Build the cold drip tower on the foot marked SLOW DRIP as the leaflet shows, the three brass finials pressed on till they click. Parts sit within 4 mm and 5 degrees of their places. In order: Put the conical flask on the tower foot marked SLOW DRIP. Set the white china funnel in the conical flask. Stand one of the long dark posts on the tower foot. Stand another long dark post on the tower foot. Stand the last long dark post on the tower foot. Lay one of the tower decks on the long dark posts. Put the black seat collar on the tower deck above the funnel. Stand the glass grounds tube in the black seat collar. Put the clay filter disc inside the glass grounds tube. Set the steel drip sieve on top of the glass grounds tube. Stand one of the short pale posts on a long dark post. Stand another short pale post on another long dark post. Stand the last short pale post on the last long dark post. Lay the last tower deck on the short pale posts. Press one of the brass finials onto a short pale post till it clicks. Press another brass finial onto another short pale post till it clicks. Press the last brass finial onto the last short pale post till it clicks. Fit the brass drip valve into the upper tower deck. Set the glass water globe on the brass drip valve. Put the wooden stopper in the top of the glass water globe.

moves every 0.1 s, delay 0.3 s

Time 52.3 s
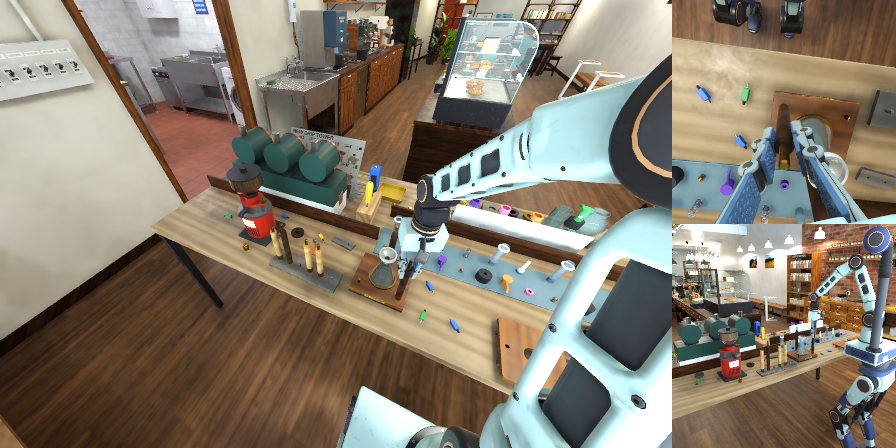C544 R555634342501600500400501504021e556507275 E525544

hold
hold
R500496500
R500488500
R500477500
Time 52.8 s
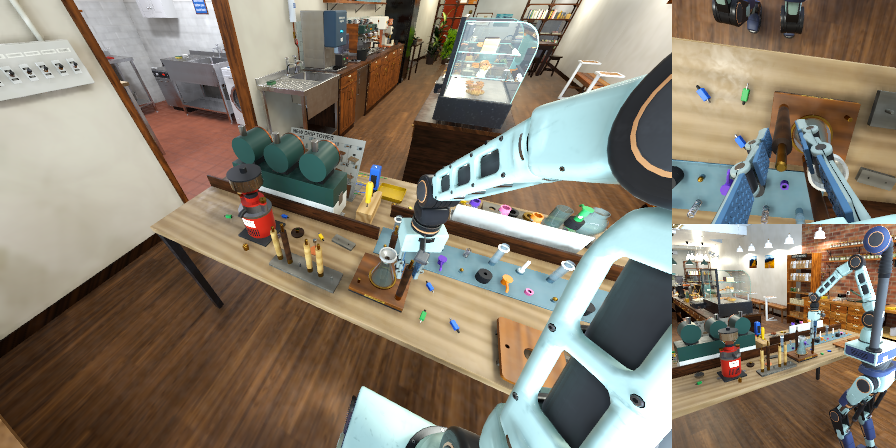C544 R555634342501600500400501504034e556507275 E525544

R500465499
R500458500500500500506
R499457500
R499464500
R499475501500499500500
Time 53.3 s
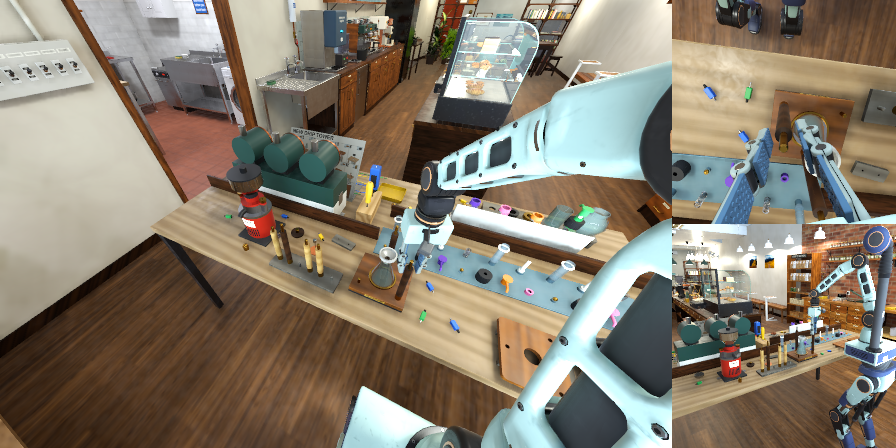C544 R556624341501600500400501504034e554504269 E525544

R491483504
R479484509499498500500
R466487514499497500500
R457492517500497500500
R458496516500497501500
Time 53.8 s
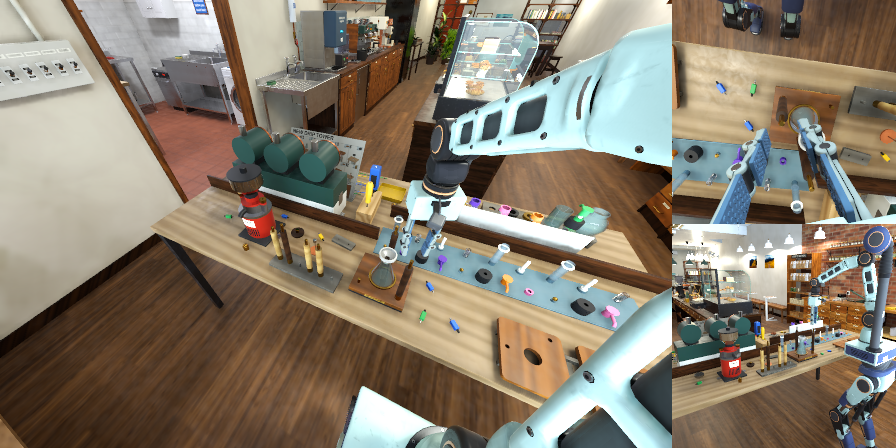C544 R554607342500600501400500503040e551502261 E525544

R466499513500497501500
R474500511
R477500509500498500500
R473500511500498500500
R463500515501497501500
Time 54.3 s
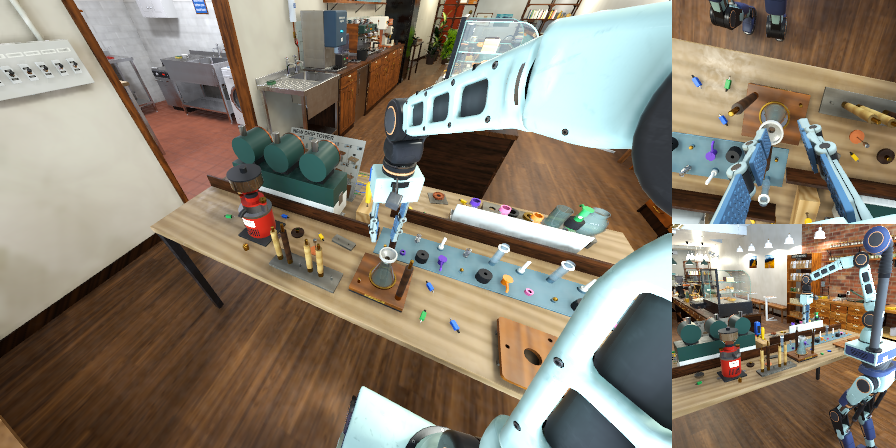C544 R534603350500600500400500498040e549504269 E525544

R454500518501497501500
R450500520500496500500
R448500521500496500500
R449501521501496500500
R451500519501497501500
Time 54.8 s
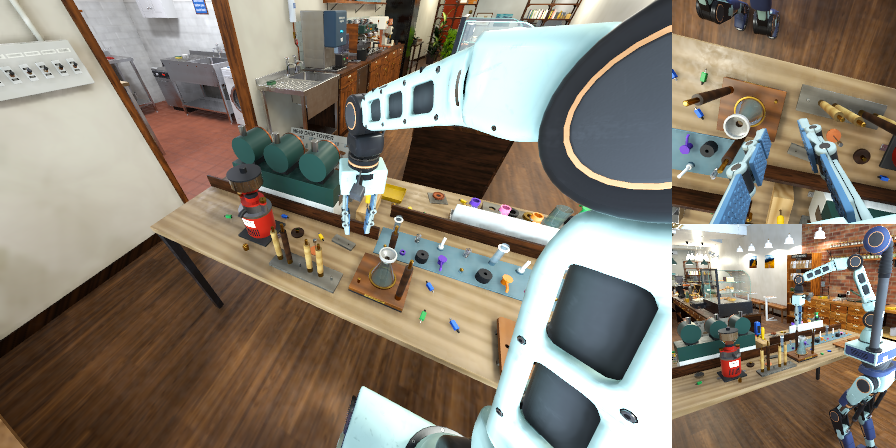C544 R516603358500600500400500493040e546508279 E525544

R457500517500497501500
R467500514500497501500
R476501510
R478501508501499501500
R472502511501498500500
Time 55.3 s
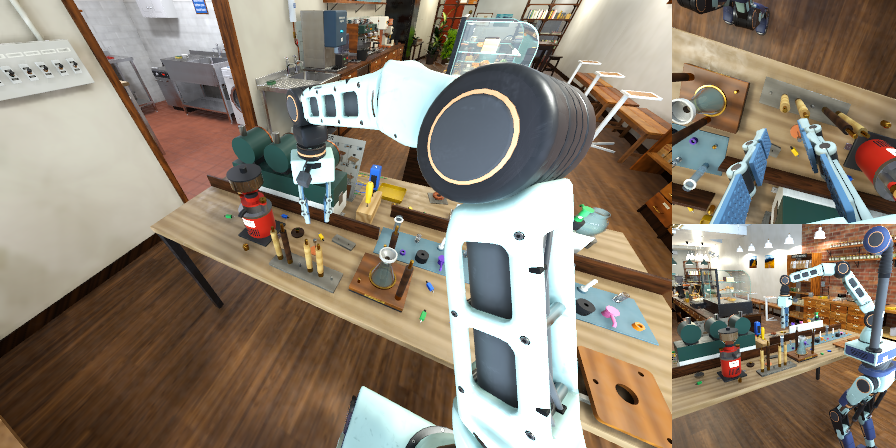C544 R489603368500600499401500487040e535519295 E525544

R464508515501497500500
R457516518500496500500
R460525516500497501500
R470536512501497501500
R482536507
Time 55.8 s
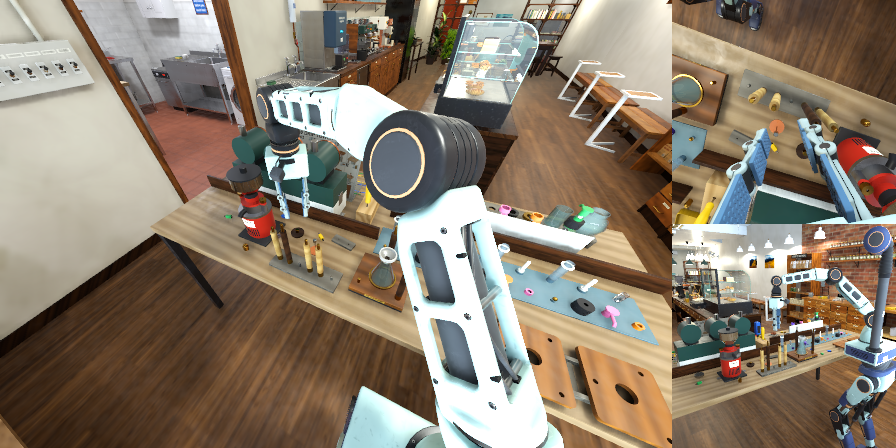C544 R473604375500600500402500482040e524529303 E525544

R492528503
R499517501
R501507501500500500500
hold
hold
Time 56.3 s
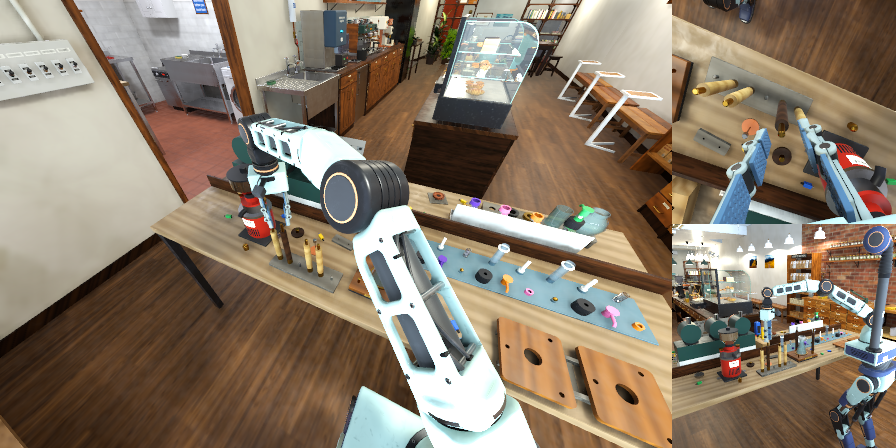C544 R459621380500600500402500478040e513544311 E525544

hold
R502505501
R502511501
R502518501
R501522501e504505505
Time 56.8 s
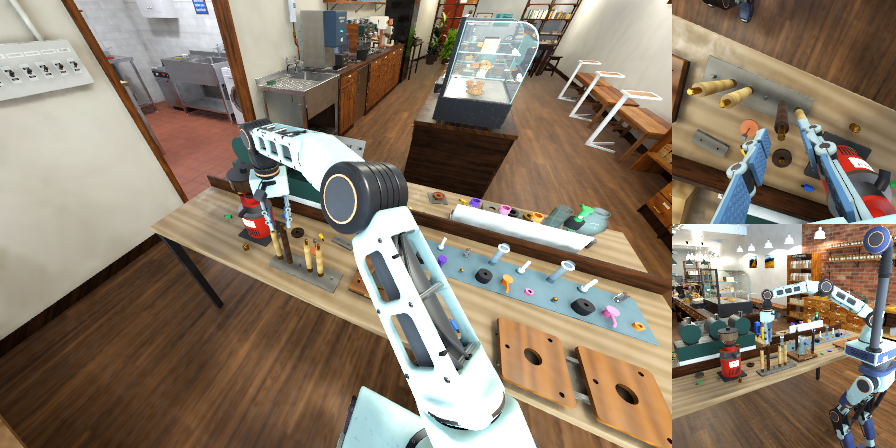C544 R459622380500600500402500478040e513544311 E525544

R501523501e504507506
R500521501
R500516500
R500512500
R500506500
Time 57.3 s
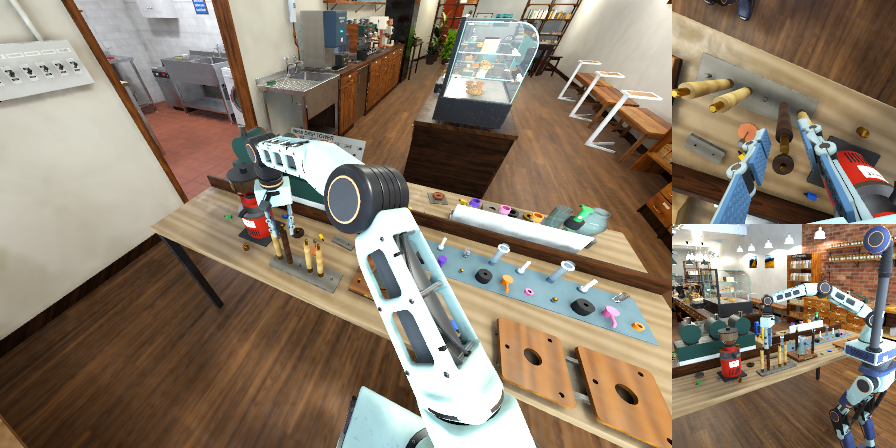C544 R460632381500600500402500478040e514547313 E525544

hold
hold
R500499500500500500470
R500500500
hold
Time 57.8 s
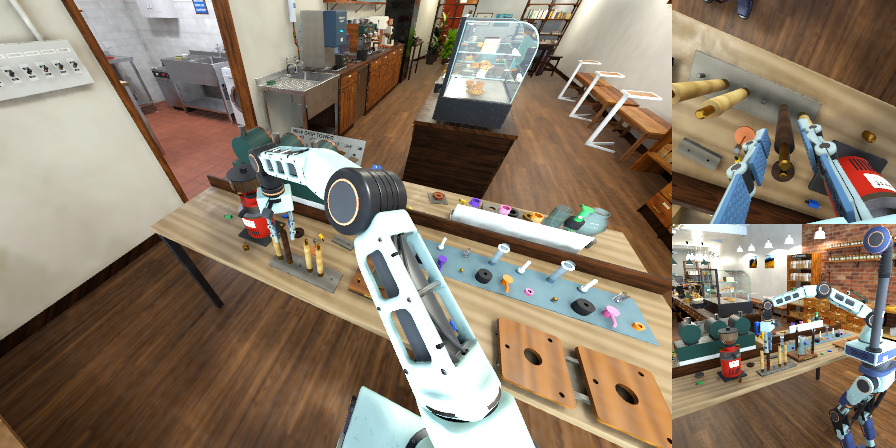C544 R460638381500600500402500478040e514548314 E525544

hold
hold
hold
R500499500
R500494500
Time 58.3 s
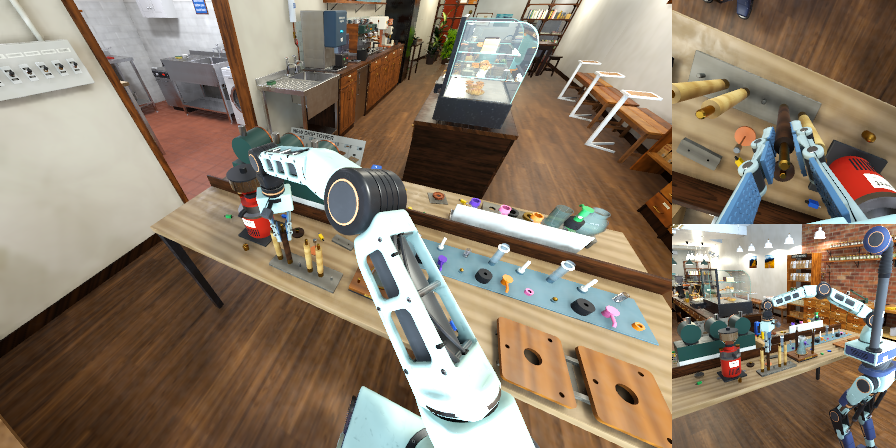C544 R460638381500600500402500478021e514548314 E525544

R500488500
R500483500
R500481500
R500482500
R500485500
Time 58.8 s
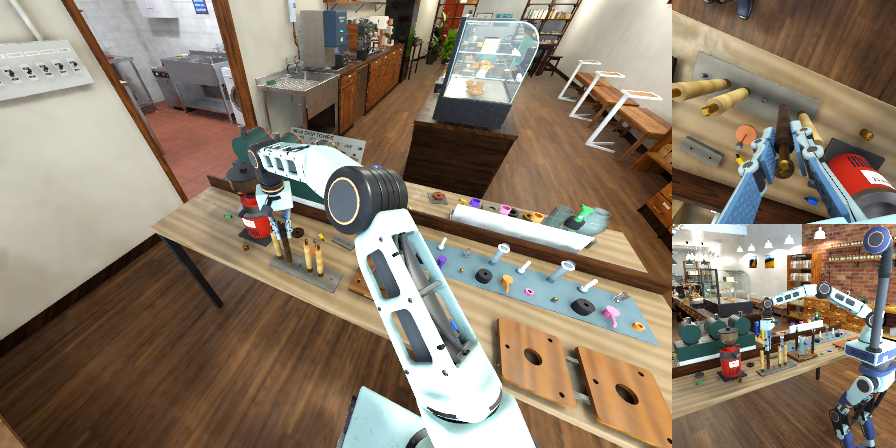C544 R460634381500600500402500478021e514548314 E525544

R500491500
hold
hold
R506495503
R514490505
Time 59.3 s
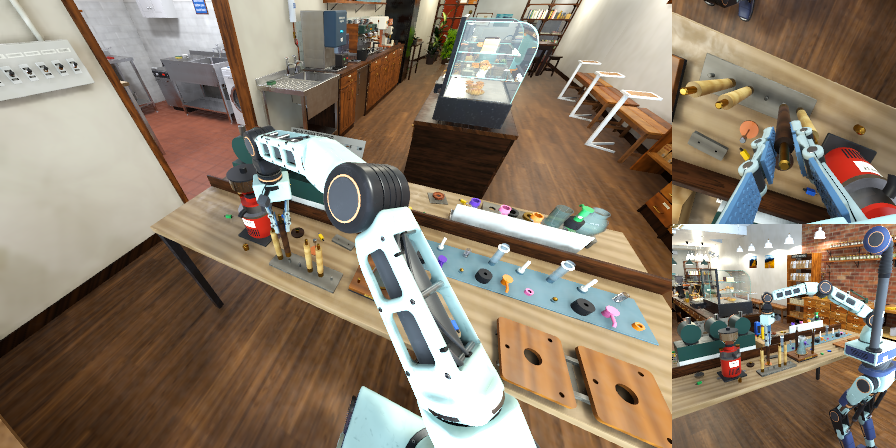C544 R460627381500600500402500478021e514546312 E525544

R526485506
R536483505
R544485498
R548490491
R549495485
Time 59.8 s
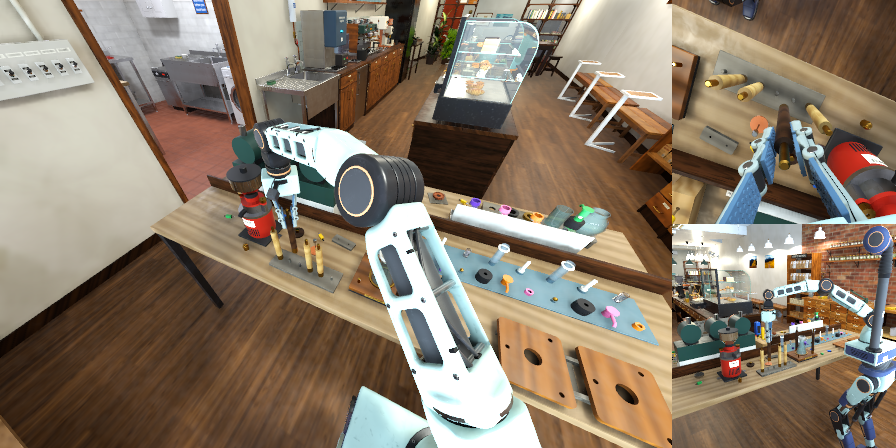C544 R468622383500600500402500478021e518542312 E525544

R547499480
R546503476
R545505475
R544507473
R543508472
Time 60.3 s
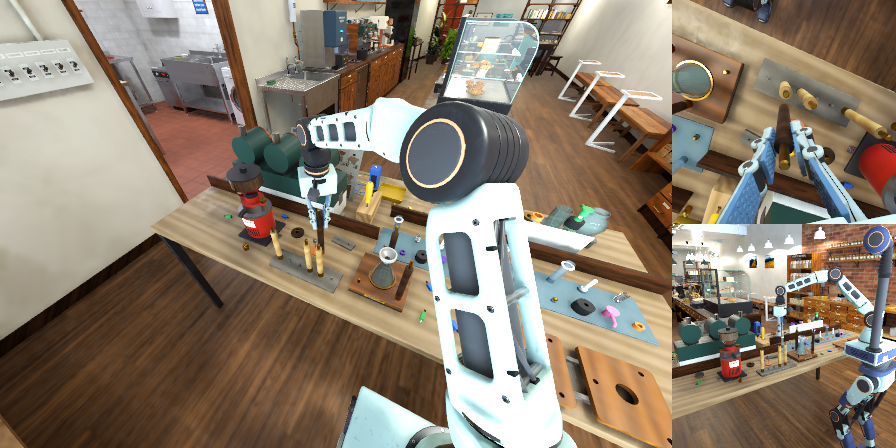C544 R494619376499600501402499478021e536526304 E525544

R540508473
R535508475
R526507481
R517505487
R508502494500500499500
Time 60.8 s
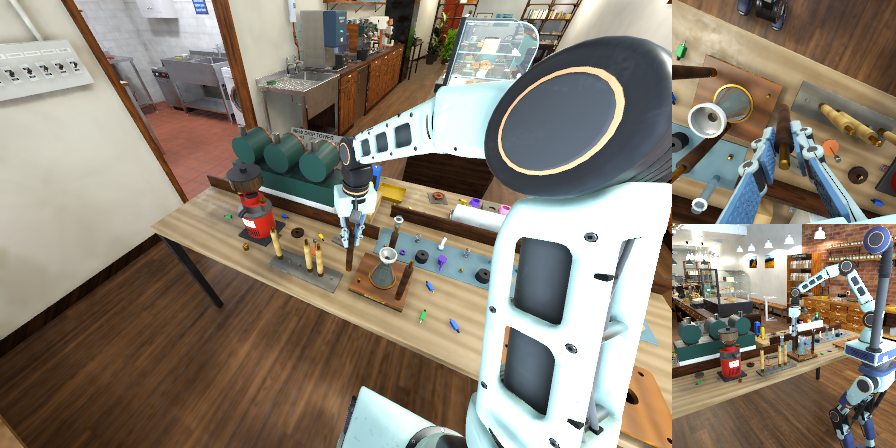C544 R517623361499600501402499478021e547514290 E525544

hold
R500499500
hold
R500500500
R501502500
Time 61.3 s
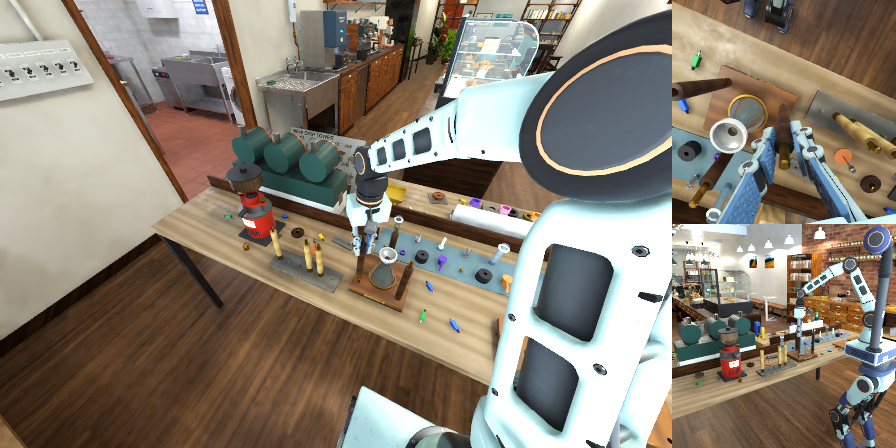C544 R524625356500600500402500478021e550511284 E525544

R501504500
R501505500
R501505500
R501504500
R500504500
R500505500
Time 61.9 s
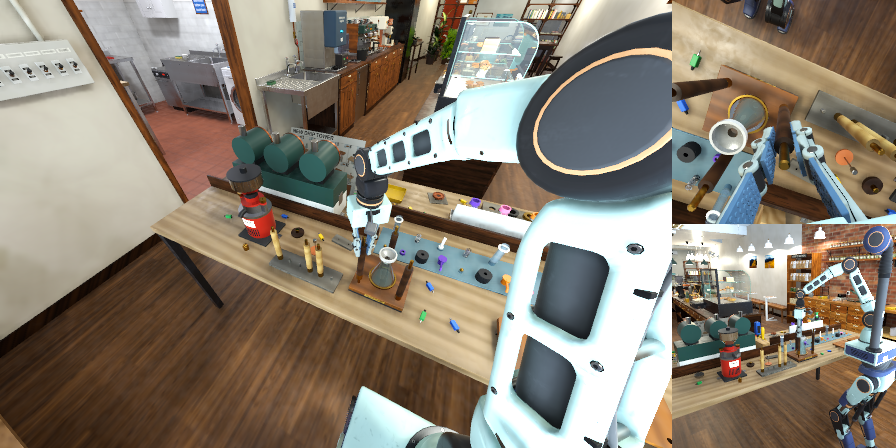C544 R524627356500600500402500478021e550511285 E525544

R500505500
R500505500
R500505500
R500504500
R500504500
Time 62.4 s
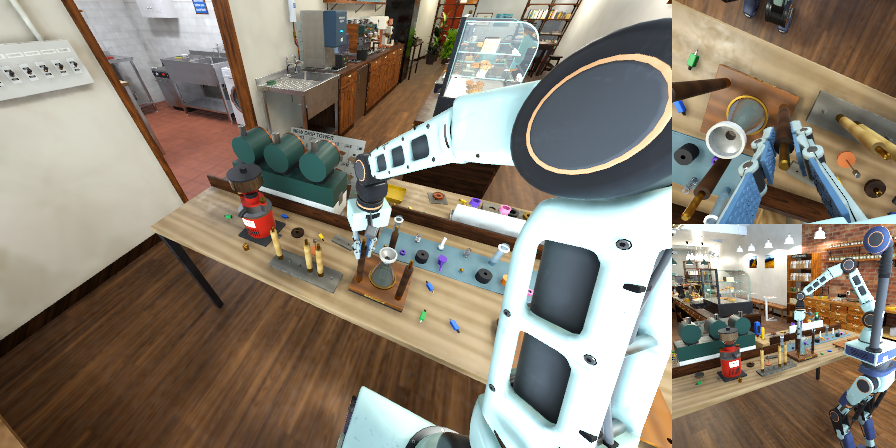C544 R524630356500600500402500478021e550512286 E525544

R500505500
R500505500
R500504500
R500504500
hold
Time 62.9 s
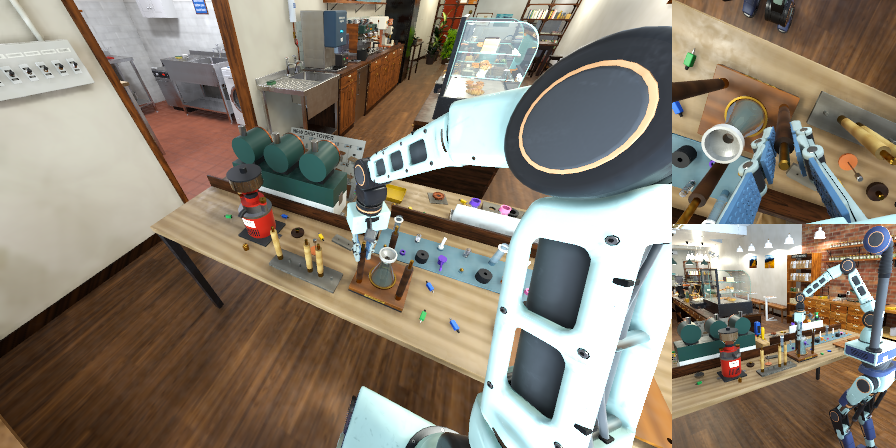C544 R524632356500600500402500478021e550513288 E525544

hold
R500501499500500500513
hold
R500501500
hold
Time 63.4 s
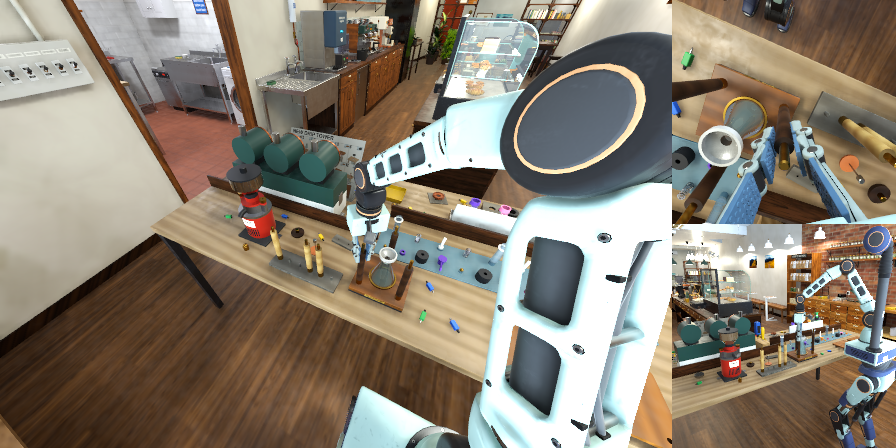C544 R524634356500600500402500478021e550513289 E525544

R500499500
R500492500
R500483500
R500470500
R500460500500500500540
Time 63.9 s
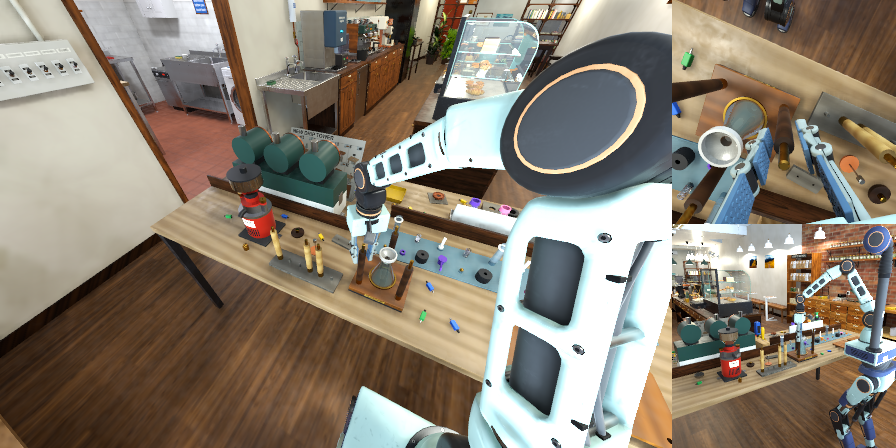C544 R524634356500600500402500478034e550513289 E525544

R500452499500499500540
R501449499500499500540
R510456496499498500540
R520468492499496500536
R535485487499494500500
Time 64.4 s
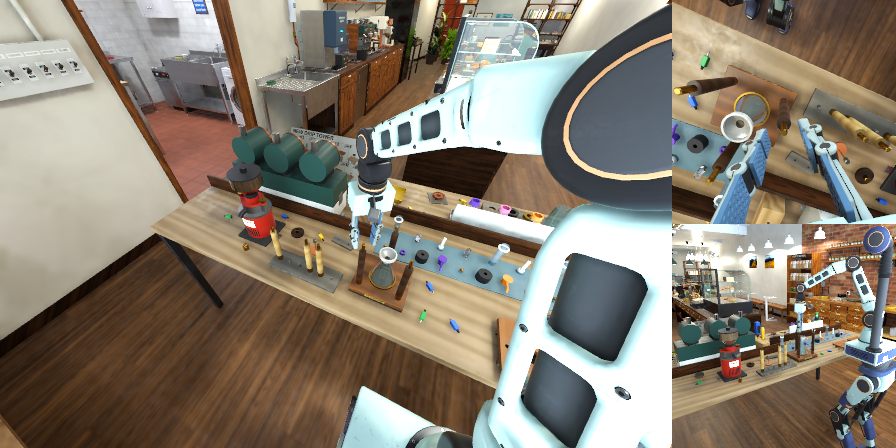C544 R524613356500600501403500477046e550509280 E525544

R546500482500492500500
R550509480500492500500
R550512480499492499500
R550514481499492499500
R549515481500493499500
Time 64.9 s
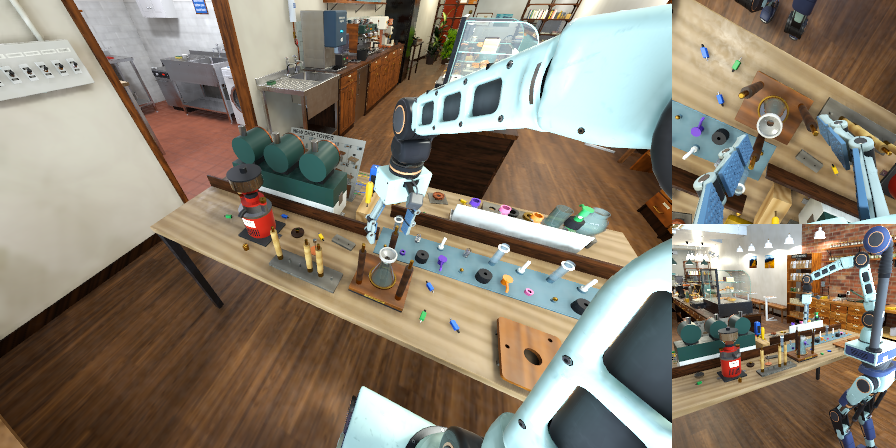C544 R541603350499600501405500467088e552504268 E525544

R549516481500493500500
R549517481500492500500
R549518481500492499500
R548517481499493499500
R549517481499493499500
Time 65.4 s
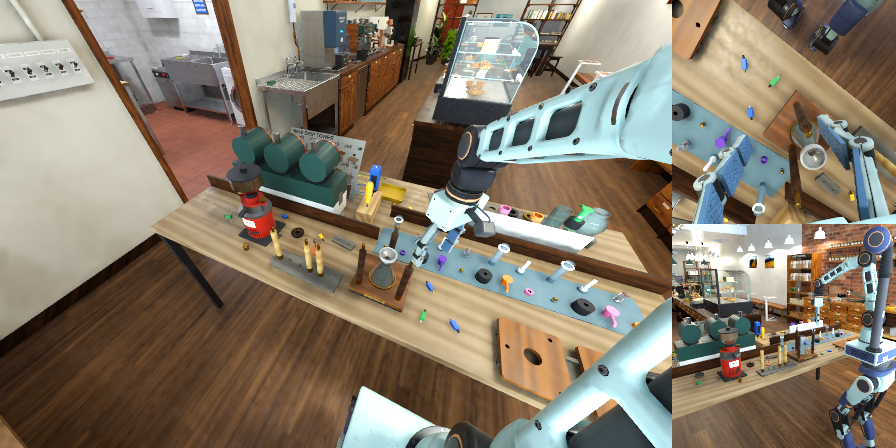C544 R568611339499600501411499454088e555502261 E525544

R549518481500493499500e518503501
R548517481500493499500
R548517481500492499500
R548517482500492499500
R549517481500493499500
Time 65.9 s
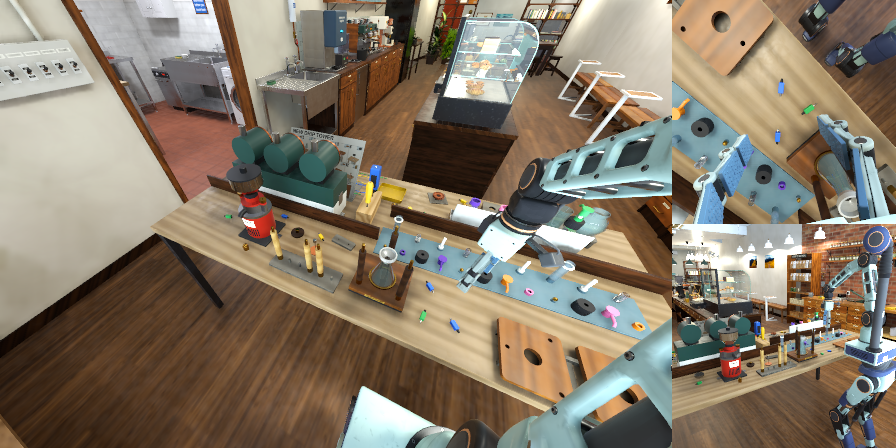C544 R595621328499600500419499442088e563503261 E525544

R549517480500493499500
R548517481500493499500
R548517481500493499500
R549517481500492499500
R549518480500492499500
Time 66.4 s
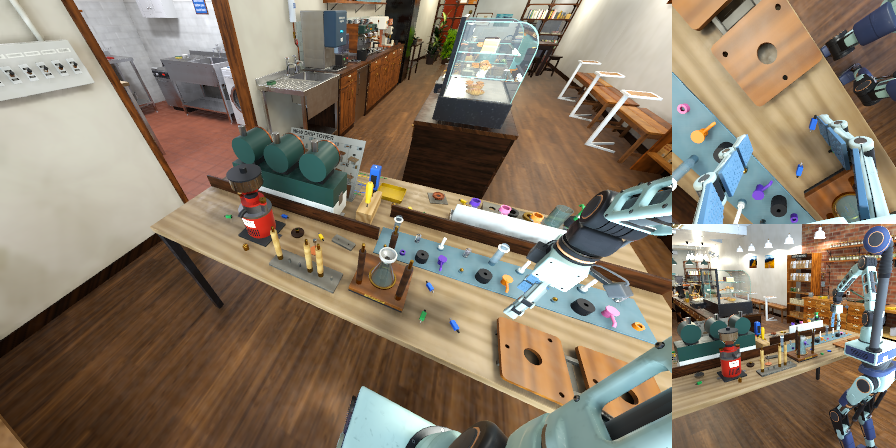C544 R622631318499600500428500431088e576507263 E525544

R549518481500493499500
R549517481500493499500
R548517481500493499500
R548517481500493499500
R548517481500493499500
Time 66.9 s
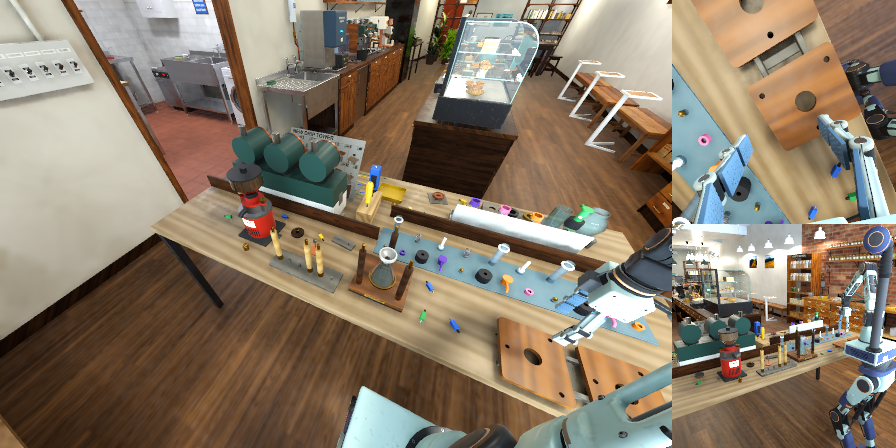C544 R649640307499600500439499421088e593516263 E525544

R548517481500493499500
R548517481500493499500
R547517482500493499500
R542515484500493499500
R533511487500495499500
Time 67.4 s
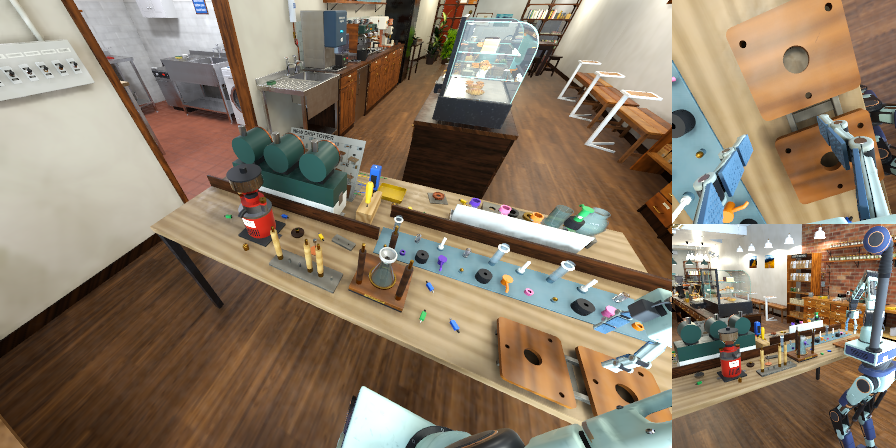C544 R675650296499600500450499413088e611529261 E525544

R521507492501497499500
R510503496
hold
R500500501
hold
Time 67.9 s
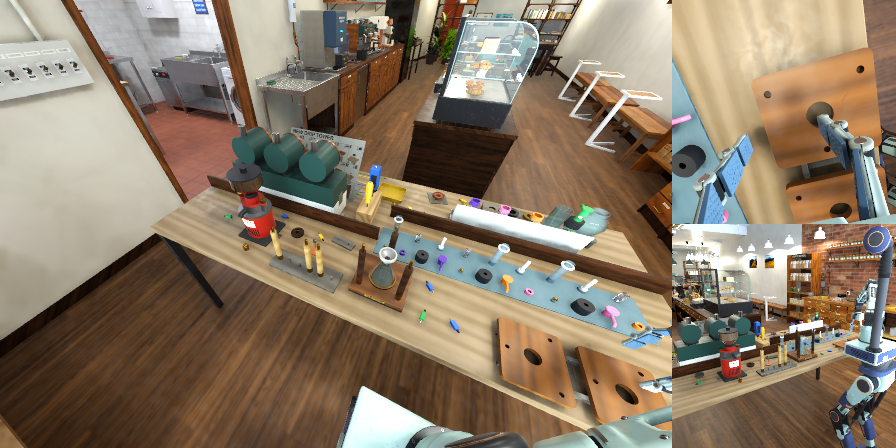C544 R693656289499600500459500409088e623544257 E525544

R499501500
R497505500
R495510500499500499500
R495517499
R496521500
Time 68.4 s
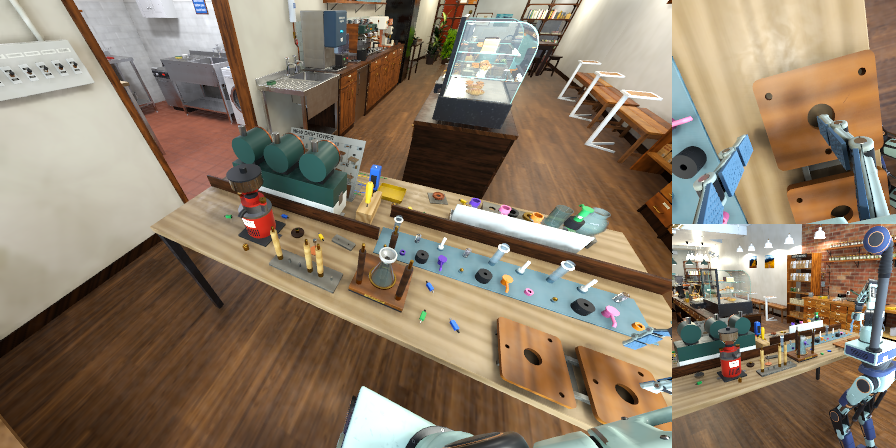C544 R693657289500600500459500409088e623544257 E525544

R497523500
R499520500
R500517500
R501512500
R501506500
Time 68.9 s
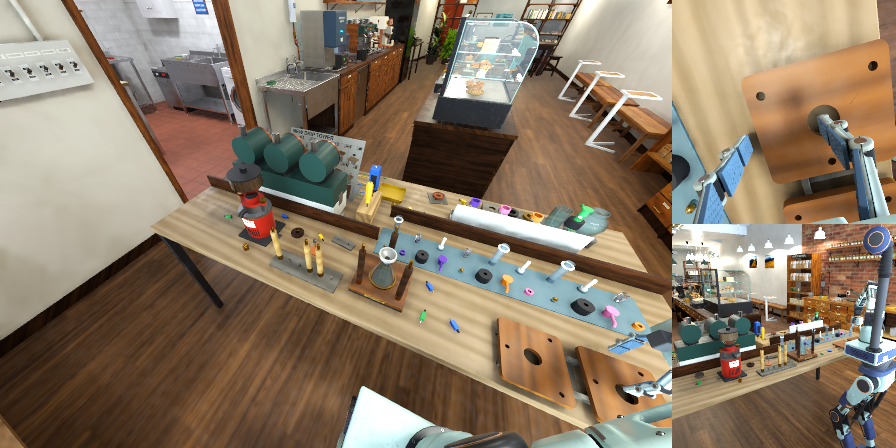C544 R691667289500600499459500409088e624547258 E525544

hold
hold
R500500500500500500472
hold
hold
hold
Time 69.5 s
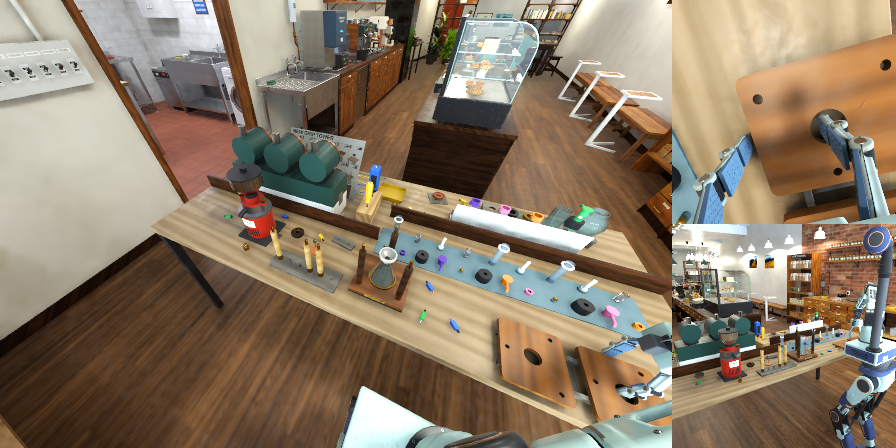C544 R691671289501600499459500409088e626550259 E525544

hold
hold
R500499500
R500494500
R500488500
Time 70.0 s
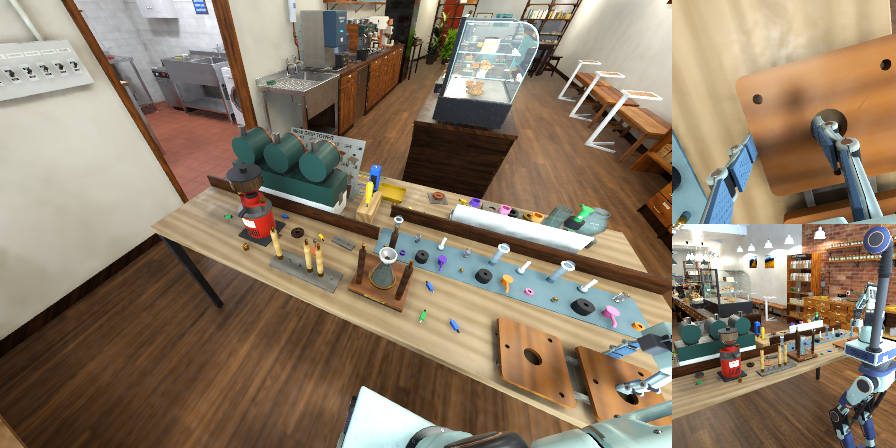C544 R691671289500600499459500409071e626550259 E525544

R500484500
R499485500
R499491500
R500497500
hold
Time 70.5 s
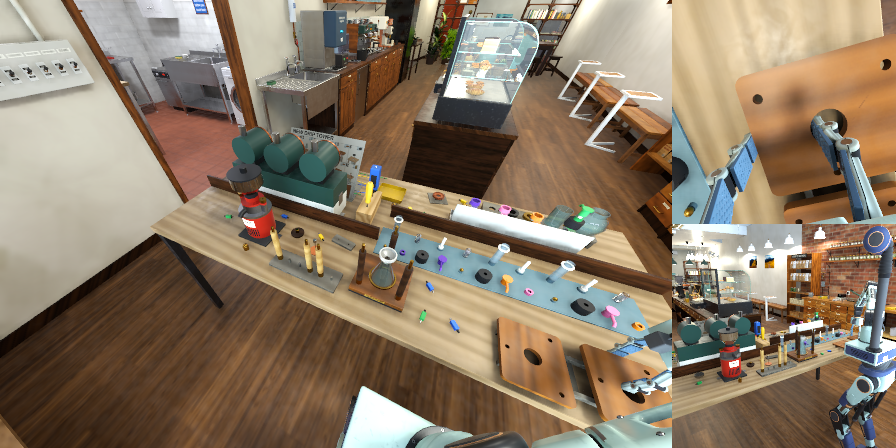C544 R691666289501600500459500409071e624548258 E525544

hold
R493495503499502500500
R485490507499505500500
R474484513500509500500
R465479517500512501500
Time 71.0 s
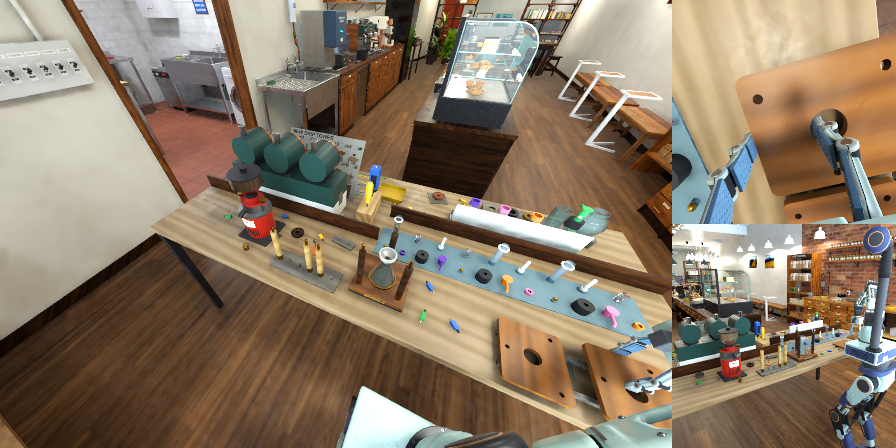C544 R691665289501600500458500409071e624547258 E525544

R459475520499513501500
R457474520499514501500
R456474521499514501500
R457474521500514501500
R457474521500515501500
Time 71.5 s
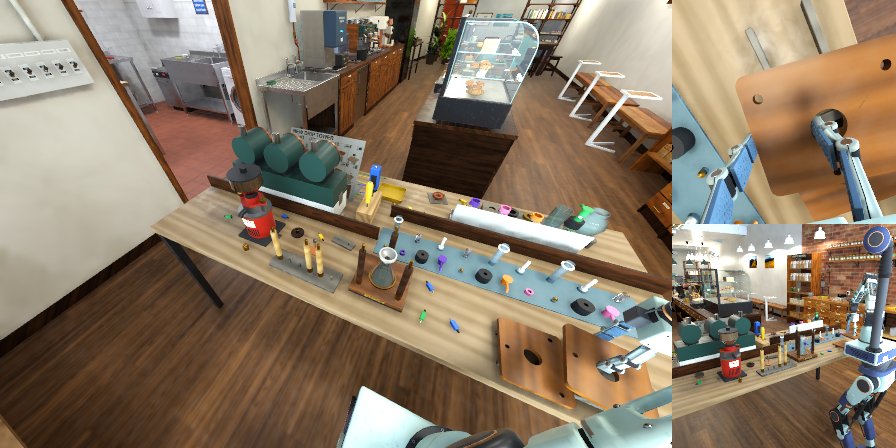C544 R673655298501600499441500419071e614534262 E525544

R456474521500515501500
R456474522499514502500
R457475522499514502500
R458475521500514501500
R457474521500514501500
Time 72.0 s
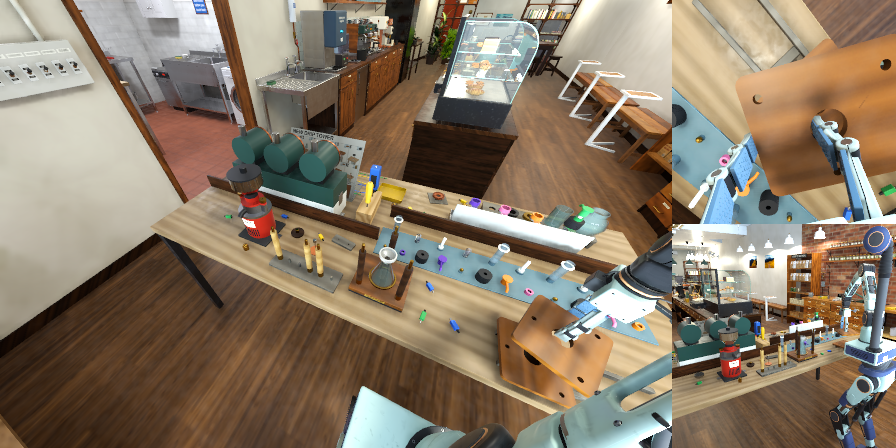C544 R650640309501600500420501439071e595518266 E525544

R456474521500515501500
R457475521500515501500
R457475522500515501500
R457476521500514501500
R456478522500515501500
